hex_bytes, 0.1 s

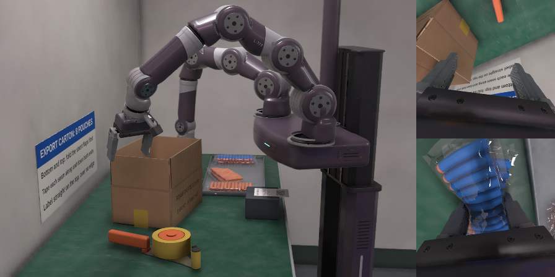R -90 642 1979, -1 100 1, 96 2 -30, 60. L -222 375 1408, -24 91 34, -82 1 -58, 94. Base. Camera 658, 0 23 97, 100 0 0

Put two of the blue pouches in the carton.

8057FE7E68008008005D6800800800800800800000800800800
